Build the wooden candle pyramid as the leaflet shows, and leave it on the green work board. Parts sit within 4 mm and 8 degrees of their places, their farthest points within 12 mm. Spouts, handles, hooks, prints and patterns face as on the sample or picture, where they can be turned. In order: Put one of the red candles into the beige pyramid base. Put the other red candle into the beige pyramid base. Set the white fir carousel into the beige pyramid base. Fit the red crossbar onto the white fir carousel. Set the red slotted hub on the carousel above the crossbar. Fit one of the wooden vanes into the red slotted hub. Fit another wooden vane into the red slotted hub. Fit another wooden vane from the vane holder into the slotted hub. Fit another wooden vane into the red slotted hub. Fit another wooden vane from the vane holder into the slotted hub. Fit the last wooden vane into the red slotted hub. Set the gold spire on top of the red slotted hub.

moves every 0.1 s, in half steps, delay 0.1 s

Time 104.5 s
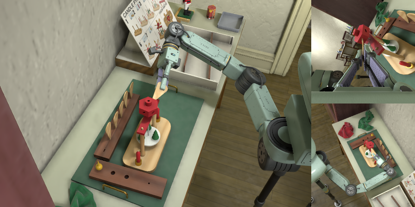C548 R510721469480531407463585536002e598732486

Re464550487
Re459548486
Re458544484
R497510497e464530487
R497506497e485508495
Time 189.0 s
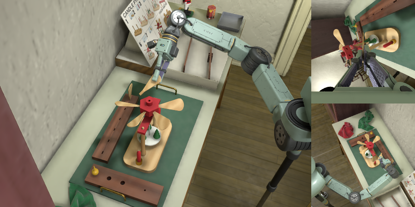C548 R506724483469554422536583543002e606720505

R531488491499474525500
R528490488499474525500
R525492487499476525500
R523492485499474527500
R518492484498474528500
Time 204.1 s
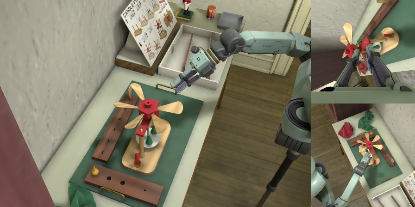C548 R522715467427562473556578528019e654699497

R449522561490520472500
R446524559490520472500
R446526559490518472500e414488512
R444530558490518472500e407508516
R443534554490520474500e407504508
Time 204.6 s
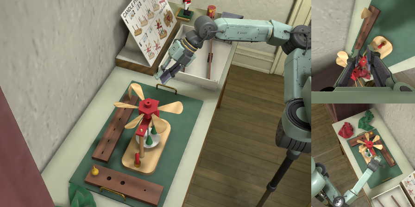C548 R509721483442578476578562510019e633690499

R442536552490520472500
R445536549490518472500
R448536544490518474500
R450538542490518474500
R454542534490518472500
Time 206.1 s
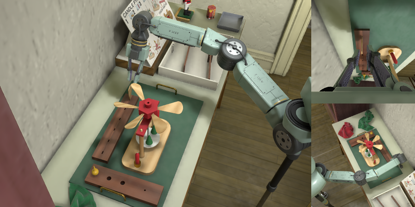C548 R481744505484594469594505467019e574698489

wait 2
R492506502499500498500
R488514501496498495500
R484528496496498495500
R485536492496498495500
R488538489
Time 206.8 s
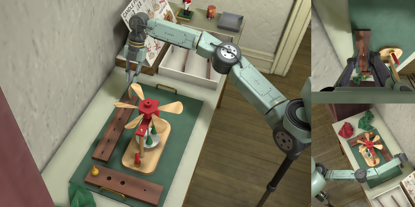C548 R479748505487594468595502468019e568701486

R492538488
R497530490
R498516494
R499506496
hold
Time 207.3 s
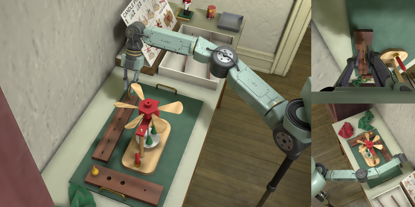C548 R477756502488594467595501469019e567705486

hold
R501500502500500500481
hold
hold
hold
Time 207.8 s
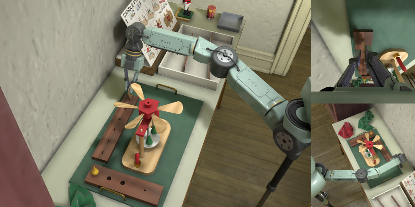C548 R477756502488594467595501469008e567705486

hold
hold
hold
hold
hold
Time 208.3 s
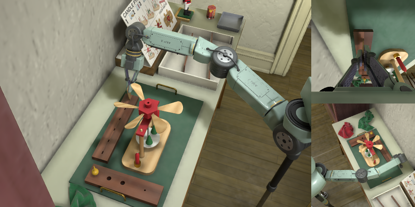C548 R477756502488594467595501469002e567705486

hold
R500494500
R500484500
R500470500
R502458499499498502500
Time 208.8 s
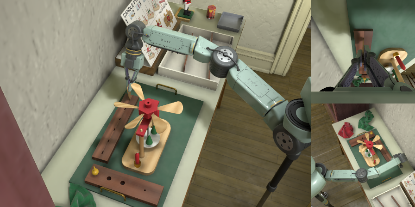C548 R477753502488594467595501469002e567704485

R507452496498492509500
R513452494500486515500
R519456493500480521500
R524462489497476526500
R527466486496476528500
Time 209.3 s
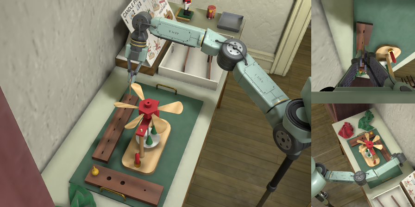C548 R480742501481592465597513480002e574699489

R529468485498474528500
R529470485498474528500
R529472483498474528500
R532474482498474528500
R532476482498472528500
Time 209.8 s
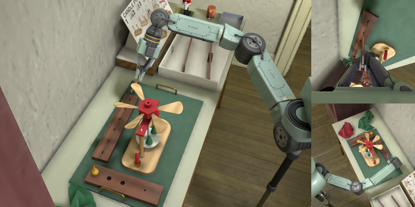C548 R488733496467584457592539503002e593699498

R532478480498472530500
R532480480498474528500
R532480480498474528500
R534482480498474528500
R532484480498474528500
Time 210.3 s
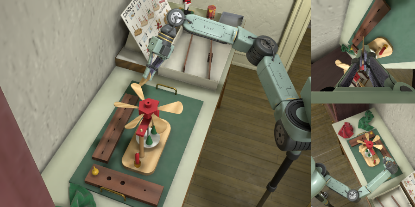C548 R497727491457573446575562524002e607705504

R531484479498474528500
R531486479498474528500
R529488479498472530500
R527490480498474528500
R527490478498474528500
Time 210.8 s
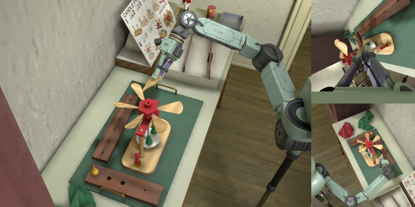C548 R506723485454560434547579539002e616717506

R527490478498474528500
R525492478499474527500
R521492479499474527500
R519492480498474528500
R519494478498472530500
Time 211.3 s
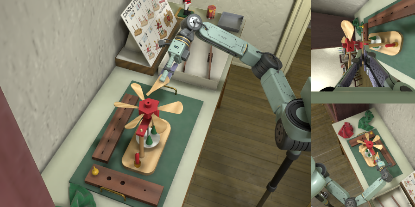C548 R512721479457547423515588545002e619728506

R515496479498472530500
R513496480499474527500
R512496482499474527500
R507498481499474527500
R504498484497476526500
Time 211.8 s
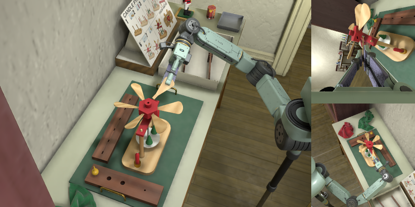C548 R516720474466536413479587544002e615738505

R501498489497482520500
R500500494499490513500
R501500496502496506500
R499500498501498502500
hold
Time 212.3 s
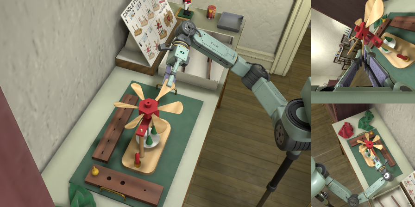C548 R517719472473531409463584540002e610742503

hold
hold
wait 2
R498496499501500498500
R496494499500500494500
R493492498502500491500
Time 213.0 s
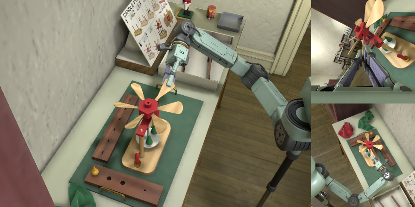C548 R516719471473532409464584540002e610741503

R493490496502500491500
R492492494500500494500
R494496493499500496500
R494500493499500498500
R495502491
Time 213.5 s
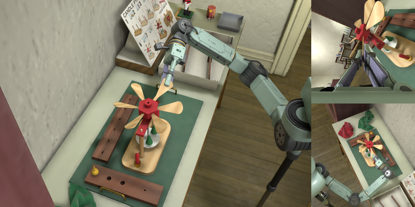C548 R514717470475534409469586540002e607737504

R495504491
R496504493
R496504495
R497504497
R491506498503494497500
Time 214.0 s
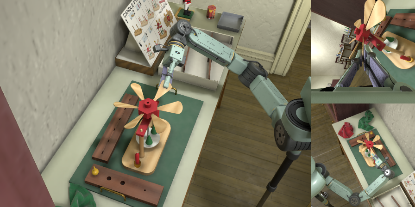C548 R513718469475533409469586540002e607738504

R489506499505490494500
R498514492498504501500
R509520487494518508500
R503512495500504500500
R488502501509484489500
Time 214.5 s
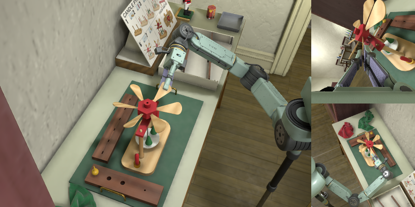C548 R514720468471529409468587538002e609742503

R493506498507494494500
R507514490499514504500
R502508493502504499500
R488500501510484491500
R493506498507496496500
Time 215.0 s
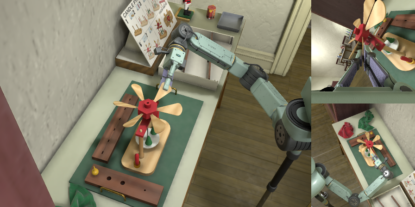C548 R513720468475531408468587538002e608742503

R505512490499514504500
R501508496502504499500
R488500501509486489500
R493506498505496494500
R508514491499514504500e538522502
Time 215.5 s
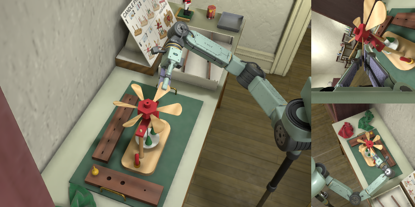C548 R512720467476532408468587538002e605740503

R501508496502504499500e513498502
R488500501509486489500
R493504498505496494500
R507512490499514504500
R501508496504504499500
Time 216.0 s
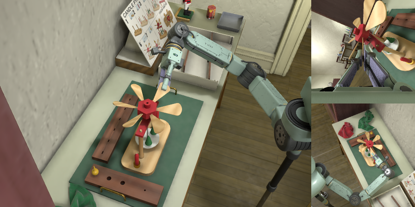C548 R512720467474531408468587538002e606739503

R488500501510486491500
R493506498505496494500
R508514491499514504500
R501508496502504499500
R488500501509484489500
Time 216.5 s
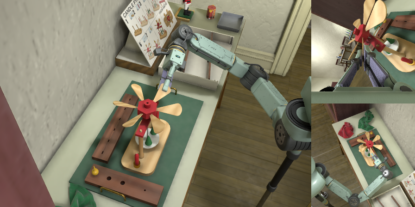C548 R512720466472530409468587538002e608741503

R494506495505496494500
R507512490499514504500
R501508496504502499500
R488500501510484491500
R493506498505496496500
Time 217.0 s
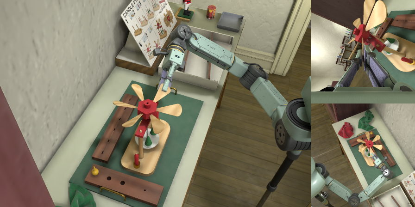C548 R512720466475531408468587538002e608741503

R508512491499514504500
R503508495504504499500
R488500503509486489500
R493506498505496494500
R508514491499514504500
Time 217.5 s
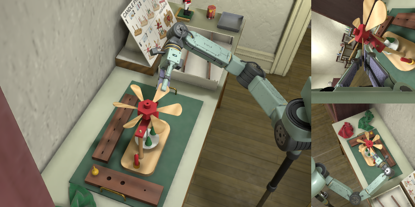C548 R511720466478532408468587538002e605739503

R503508495504504499500
R488502501509486489500
R493506498505494494500
R508514491499514504500
R501508496504504499500
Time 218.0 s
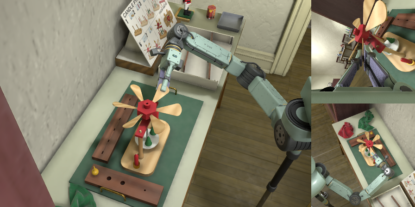C548 R512720465472530409468587538002e608742503

R486500502509484489500
R489502499508488491500
R502508493502504499500
R506510492501508502500
R501508496
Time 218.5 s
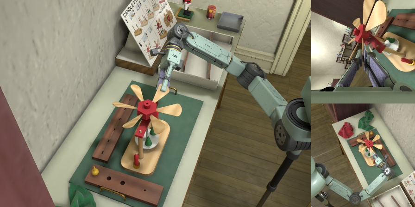C548 R511720465475531408468587538002e605739503

hold
hold
hold
R497514497496498501500
R496518499493496504500
R491508498507496496500
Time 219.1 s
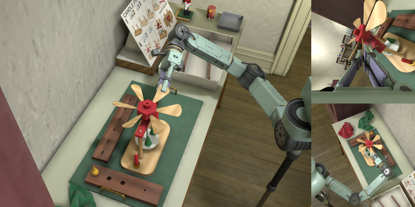C548 R511721465475527407466587535002e606744502

R490496495521496486500
R493506496509496493500
R494522500491496505500
R493514498500496500500
R492498494519496488500
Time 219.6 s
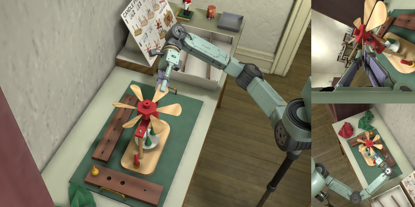C548 R510721466478527406464587534002e603742502

R493506496509496495500
R493520498491496505500
R493514498499496498500
R492496494520496490500
R493506496509496495500
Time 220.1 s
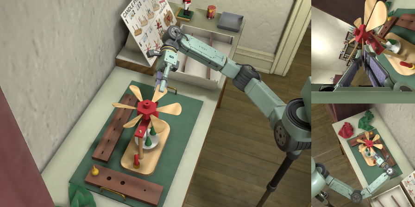C548 R509721466482528406463587533002e600740502

R493520498491496505500
R493514498499496498500
R492496494520496490500
R495506495509498495500
R495522497491496505500
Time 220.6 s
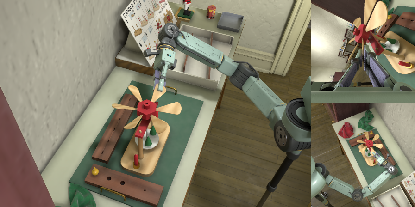C548 R508720466486532406464586535002e596736502

R493514498499496498500
R492496494520496490500e487450504
R493506496509496495500
R495522497489496505500
R493514498499496498500
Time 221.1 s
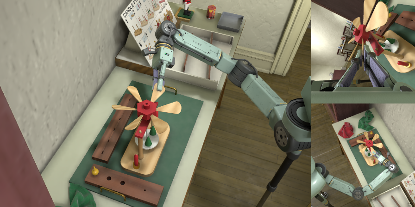C548 R507720466489532406462586534002e594735501

R492496494520496490500
R492506494509496495500
R495522497491496505500
R493514498500494500500
R492496494520496490500
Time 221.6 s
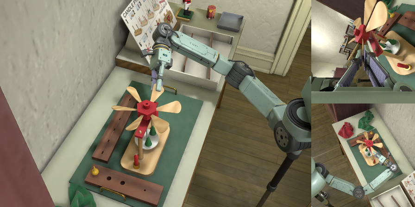C548 R506721467492527404459587528002e591737500

R494506493509496495500
R495522497490496503500
R493514496502496499500
R492498494521496492500
R494506493509496495500
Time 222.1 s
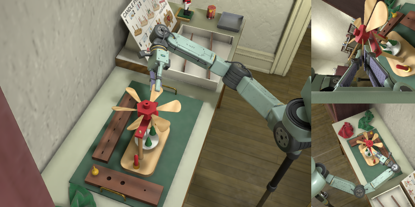C548 R505721467496528404458587527002e588735499

R495522497488496503500
R495518497494494502500
R494504493511494495500
hold
R496508495
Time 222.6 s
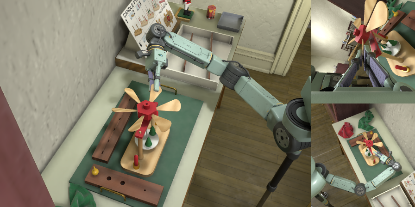C548 R504721467500529404458587526002e585733498

hold
hold
R497514497500498500500
R495518497496498501500
R494506493509496495500
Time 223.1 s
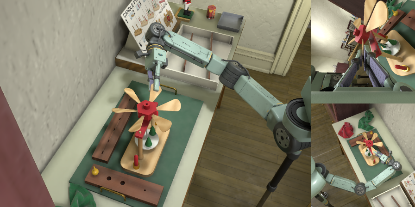C548 R504721467501528404457587525002e584733497

R493496491523496491500
R494506493510496497500
R495522497490498503500
R494514495501498498500
R493498491521496494500
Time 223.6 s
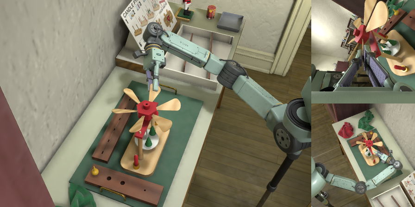C548 R503721467503526404456587522002e581732496

R496506493510496497500
R497522497490496501500
R495514497499498498500
R494496493523496493500
R496500493519496494500
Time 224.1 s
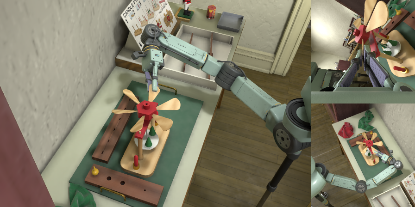C548 R502721467506527404456587522002e579732495

R496514495502496499500
R495518497496498499500
hold
hold
hold
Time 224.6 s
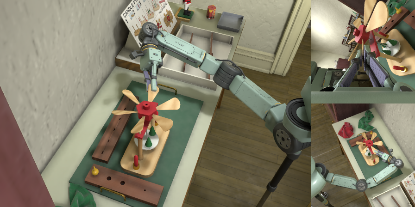C548 R502721466508529405456587523002e577730494

R499510496506500498500
R499508496
R499502498
R502496499506500500500
R504490501504504501500
R513488501502512501500
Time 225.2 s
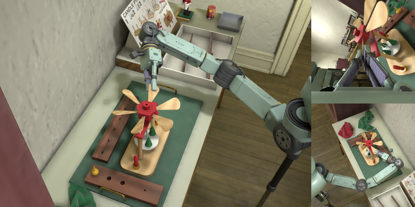C548 R502720466508531405456586524002e577729495

R524490497501524502500
R529496494499532502500e596530537
R534496488498538501500e605538532
R534496486498538501500e604542522
R531496485498538501500
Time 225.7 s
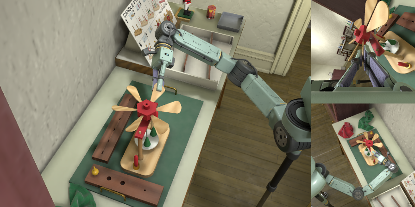C548 R508719465485533407463585536002e597735502

R530498481498538501500
R529498479498538501500
R527498478498538501500
R524498476498538501500
R523498473498538501500
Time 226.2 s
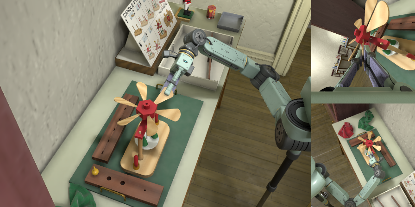C548 R516718458450533420480585548002e627743504

R521498471499538502500
R520500469499538502500
R516500470498538501500
R513498471500538500500
R511498472500534500500
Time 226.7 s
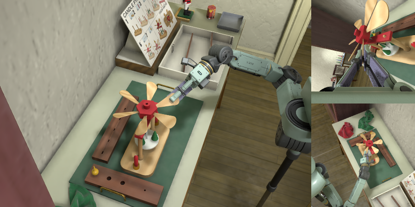C548 R521719451426533441497586551002e645740501

R510500476499526502500
R506502486499514502500
hold
R500504500500500500500
R500504500500500500513
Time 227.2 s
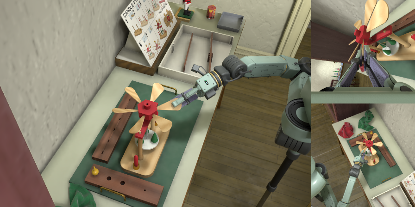C548 R522719446416532456506586551002e655728499

hold
hold
hold
hold
hold
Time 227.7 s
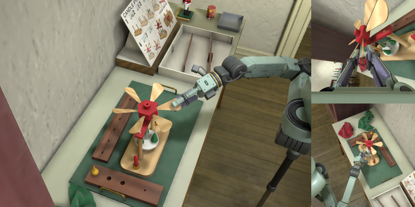C548 R522719446416532457507586551019e656728499

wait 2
R504496507
R510490514
R520482527
R528476538501500498522
R529468544506502492500
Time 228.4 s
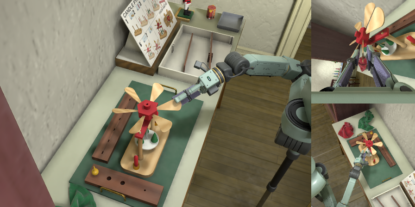C548 R527716452416533457507586551019e659731498

R523466545511504487500
R514462548514506483500
R508456550517506479500
R501448554518508476500
R496442557518508476500
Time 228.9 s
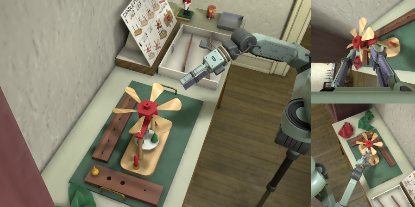C548 R530704465421552467524575561041e659713498

R493438562519510474500
R492438560519510474500
R489440557518510476500
R490450551515508481500
R494466537511506487500
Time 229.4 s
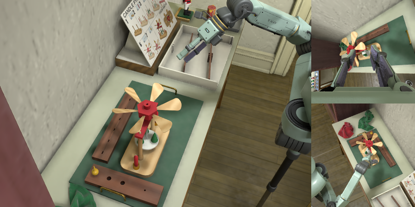C548 R528689480433572482543558569041e650691496

R498478521508504491500e477478498
R498490509
hold
hold
hold
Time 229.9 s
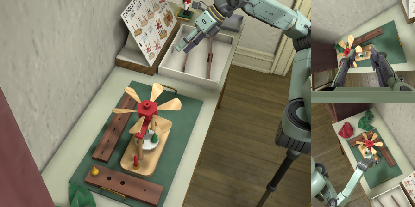C548 R528685484436576487548552571041e645684495

hold
hold
R499502502
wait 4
Re488516510
Re476532519
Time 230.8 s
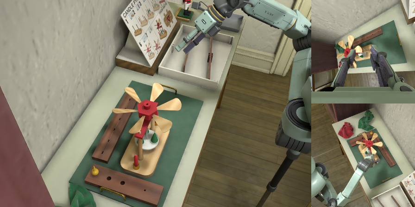C548 R528685484436576487548552571041e645685495

Re473534520
hold
hold
hold
B500501500
